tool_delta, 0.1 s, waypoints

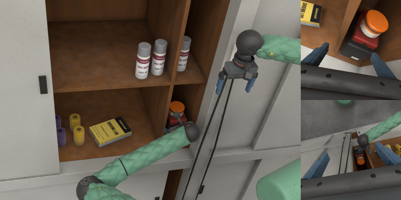R 404 854 1039, 0 100 0, -97 0 -23, 110. L 273 1325 1282, -19 63 75, 92 -15 36, 101. Camera 1548, 7 67 74, 99 -11 0

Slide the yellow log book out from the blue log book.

R500502500 L507446501503498473499
